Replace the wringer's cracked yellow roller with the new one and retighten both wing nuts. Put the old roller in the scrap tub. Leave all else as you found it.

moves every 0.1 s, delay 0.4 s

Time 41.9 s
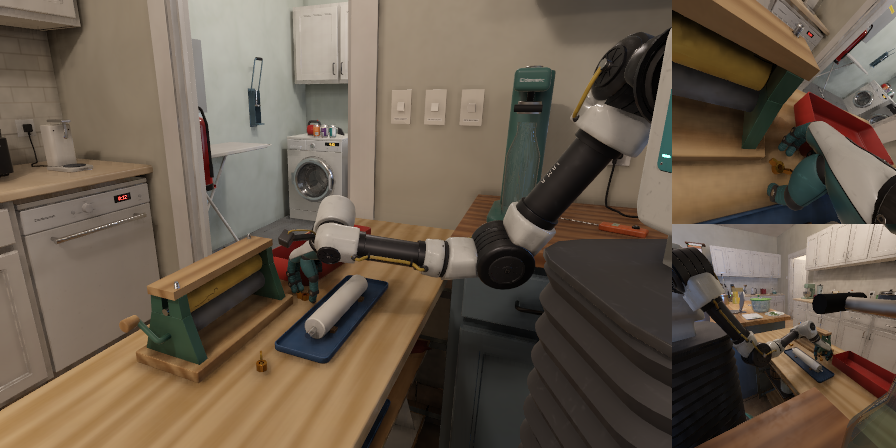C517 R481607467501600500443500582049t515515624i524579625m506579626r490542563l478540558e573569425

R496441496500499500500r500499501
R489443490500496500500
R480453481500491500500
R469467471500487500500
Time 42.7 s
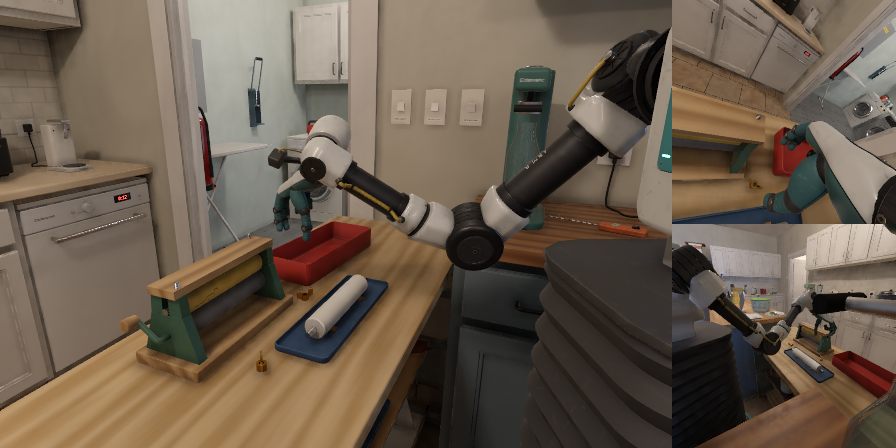C517 R477570464500600500439500579074t515502624i524591625m506591625r490540566l478539560e560561428

R462496466500484501500
R468496471500486501500
R476497477500490501500
R484498484500493501500
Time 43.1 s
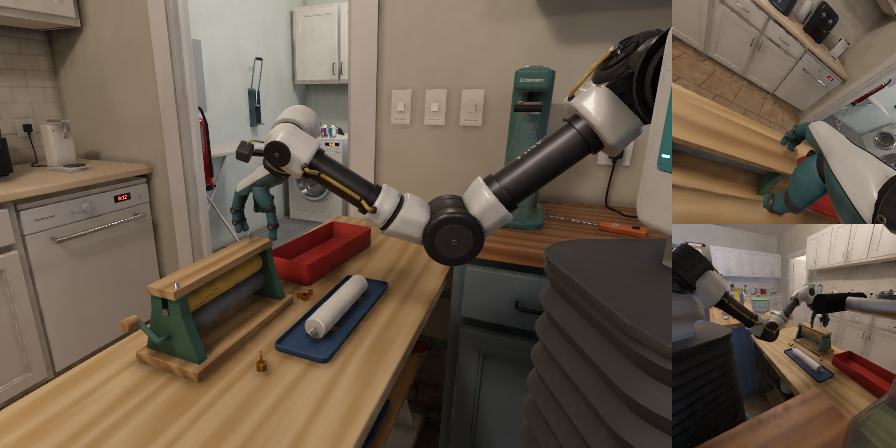C517 R460565450501600500422500563074t515502624i524591625m506591625r490540566l478539560e547554416

R491498491500496501500
hold
R500498498
hold
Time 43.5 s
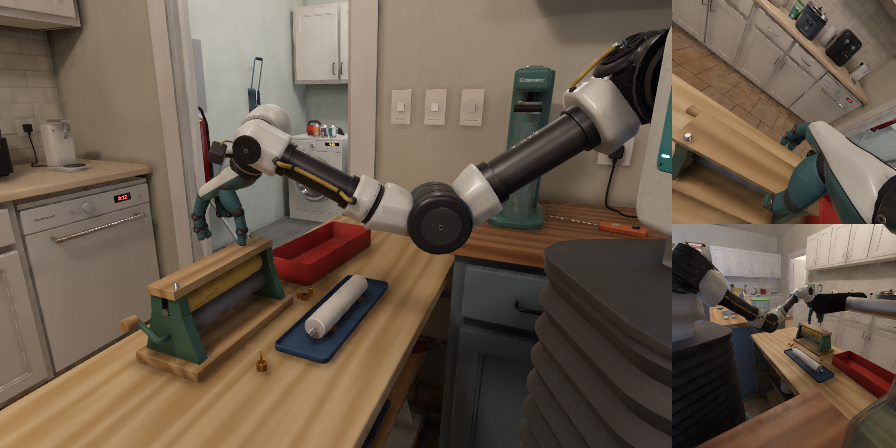C517 R445564437500600500411500546074t515502624i524591625m506591625r490540566l478539560e539547409

hold
R501505499
R501512499
R502518499
R502518499
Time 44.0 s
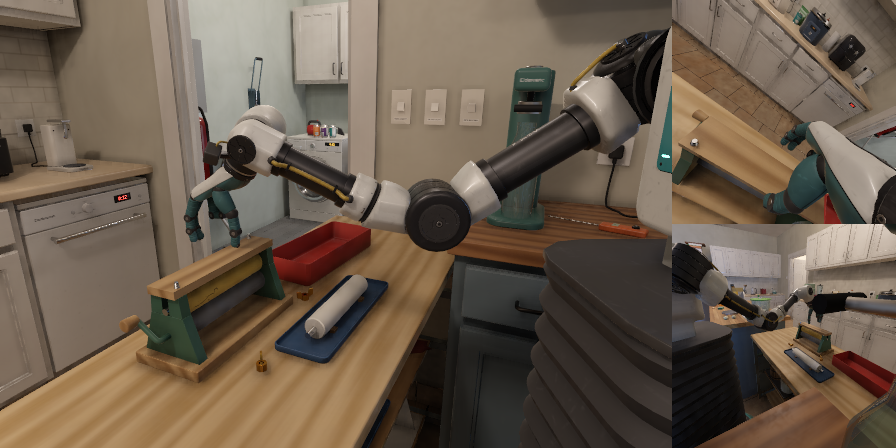C517 R443564436500600500410500543074t515502624i524591625m506591625r490540566l478539560e537545408

R502516499
R501510499500500500500
R501505499
hold
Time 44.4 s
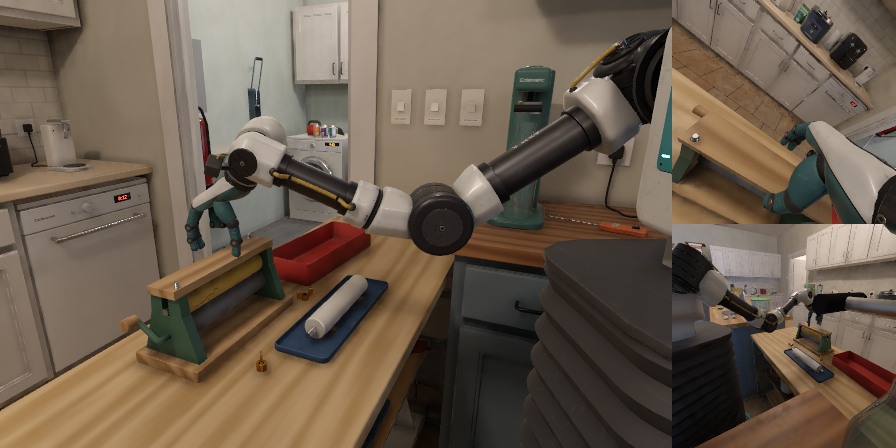C517 R443570436500600500410500543074t515502624i524591625m506591625r490540566l478539560e539547408

hold
hold
Rt500507500i500494500m500494500
R501499499t500513500i500488500m500488500
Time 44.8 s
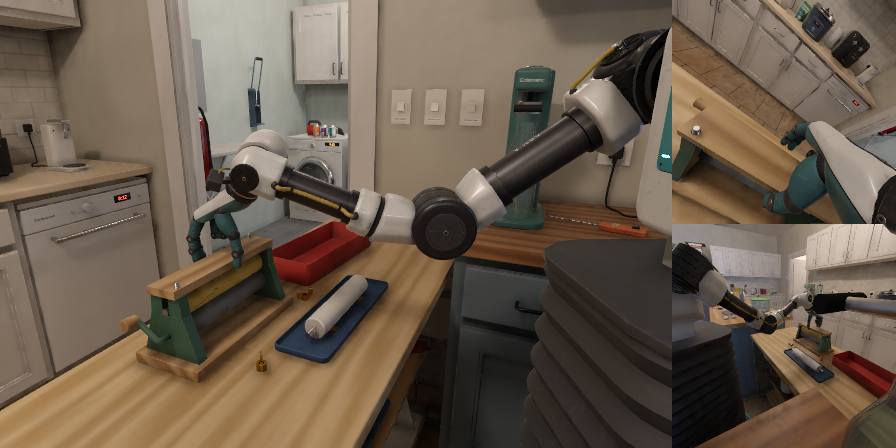C517 R443574436500600500410500543074t515502624i524591625m506591625r490540566l478539560e540549408

Rt500513500i500488500m500488500
Rt500511500i500488500m500488500
Rt500505500i500497500m500497499
Rt502523497i499490499m500490497r500500498l501500498
Rt503539491i498483497m500484495r500500497
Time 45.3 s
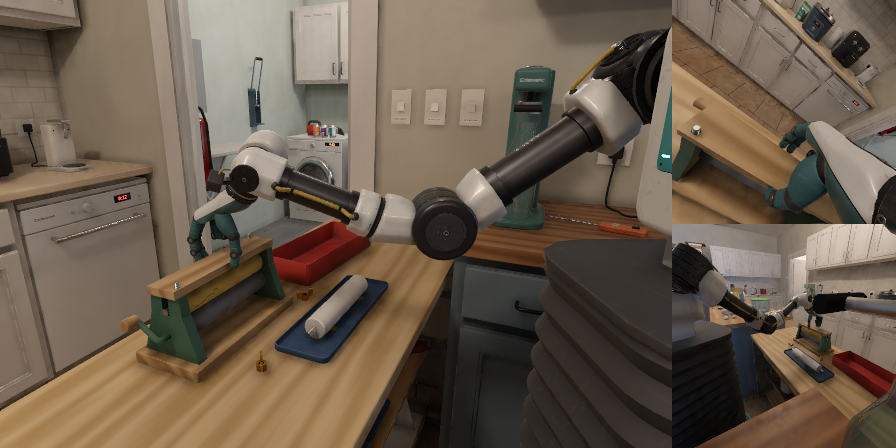C517 R443574436500600500410500543057t515511624i524582625m506582626r490540566l478539560e540549408

R501495499t504543487i498480496m499481494r500500497l501500497
R501489499t504544486i498477495m499478493r500500497
R501483499r500500497l501500498
R501480499r500500497l500500498
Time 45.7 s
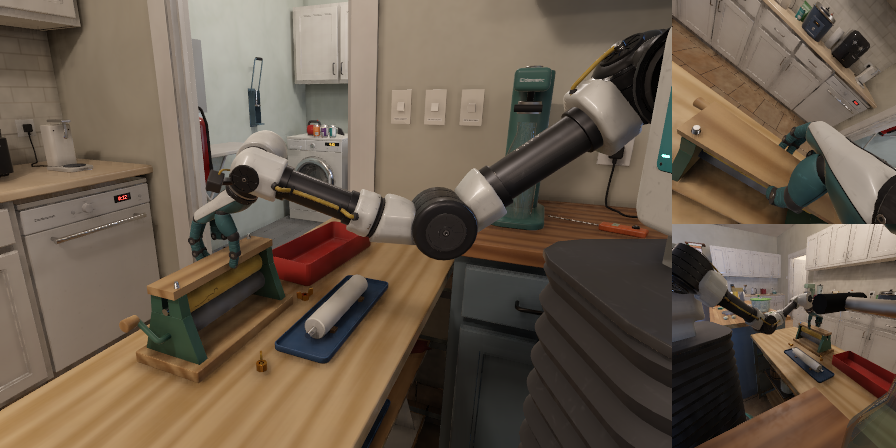C517 R443574436500600500410500543053t515512625i524580626m506580625r490540565l479539559e540549408

R501481499r500500497l500500498
R501482499
R501487499r500501497l500501498
R501492499
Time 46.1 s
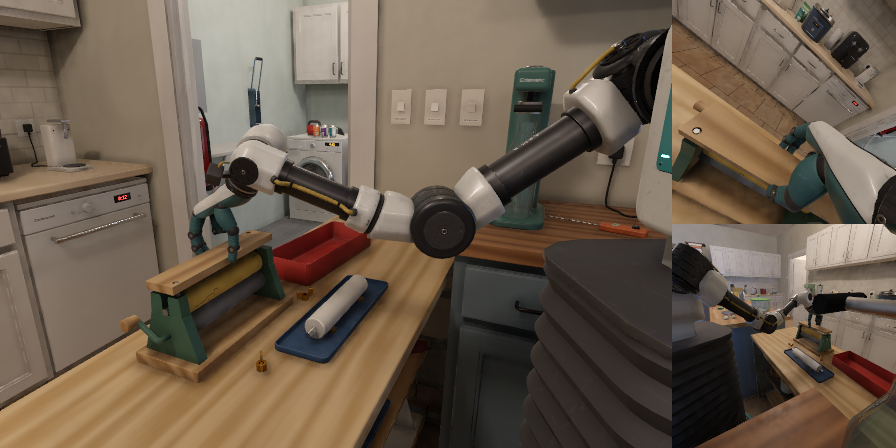C517 R443572436500600500410500543052t515513625i524580626m506580625r490540561l479539556e540548408

hold
Rr499501499l500501498
hold
R501498498500499500500
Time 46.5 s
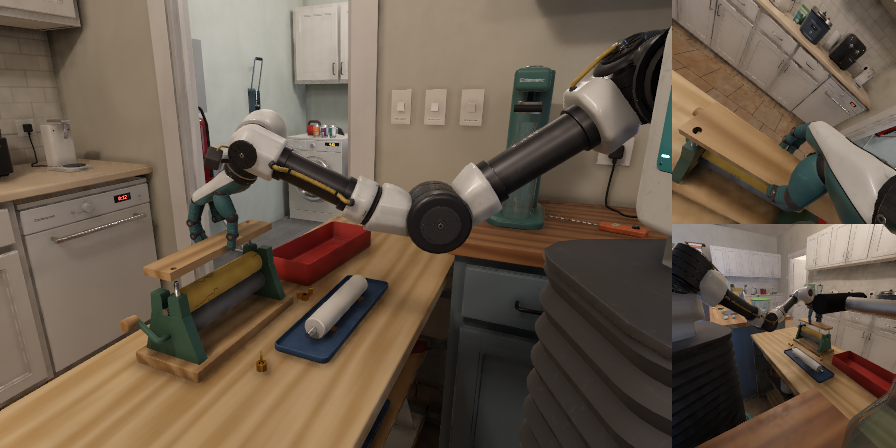C517 R443565436500600500410500543052t515513625i524580626m506580625r490540558l479540553e538546408

R502498493500496500500r500502499l500501500
R503497488500493500500
R504497479500488500500
R504496474500484500500
R505497470500481500500
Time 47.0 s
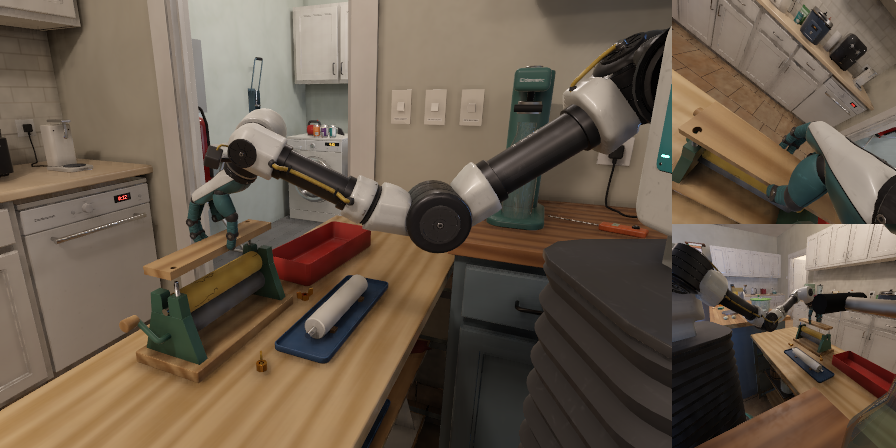C517 R443565436500600500409500542052t515513625i524580626m506580625r490542556l478541551e538546408

R505496469500481500500
R505497468500481500500
R504497469500481500500
R505497468499480500500
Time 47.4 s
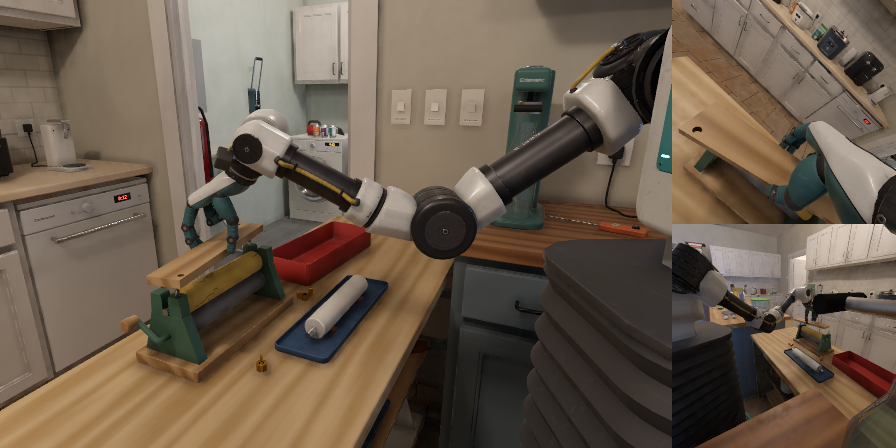C517 R444565427500600500403500525052t515513625i524580626m506580625r490543556l478542551e539548406

R505496469499480500500
R505496469500481500500
R505496468500481500500
R505496469500481500500
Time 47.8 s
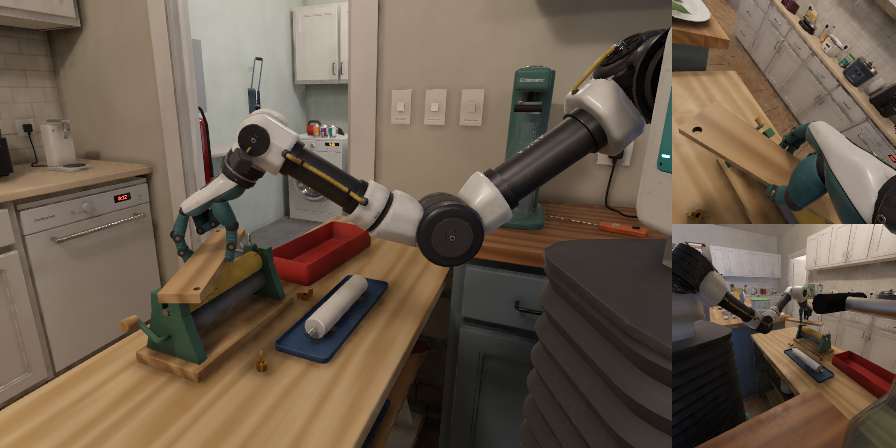C517 R446565415500600500400500498052t515513625i524580626m506580625r490543556l478542551e540549402

R505497469500480500500
R505497469500480500500
R505497468500480500500
R505496468499481500500
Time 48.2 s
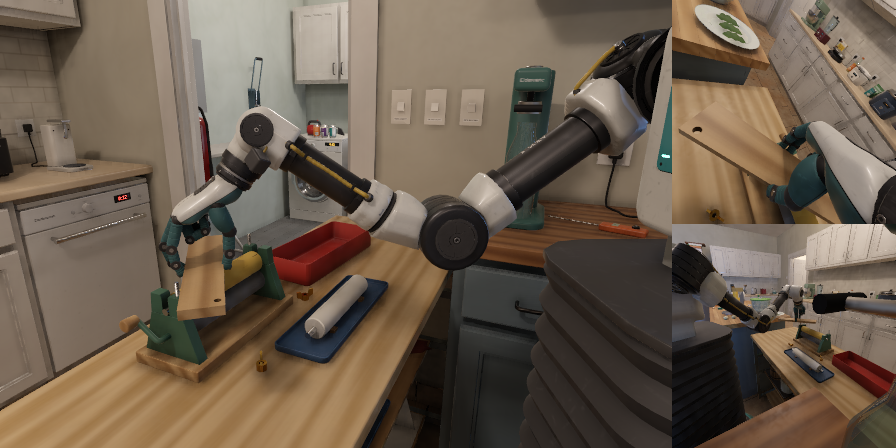C517 R447564402500600500404500471052t515513625i524580626m506580625r490543556l478542551e540549398

R505496469499481500500
R505496469500481500500
R505497469500480500500
R504496468500480500500
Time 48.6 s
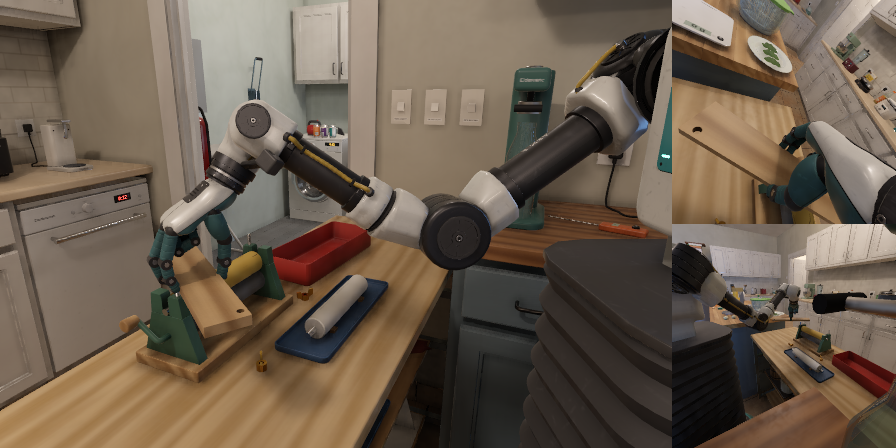C517 R449564392500600500414500449052t515513625i524580626m506580625r490543556l478542551e539547393

R505500469500481500500
R505510470500482500500
R505524472500483500500
R503539481500488500500
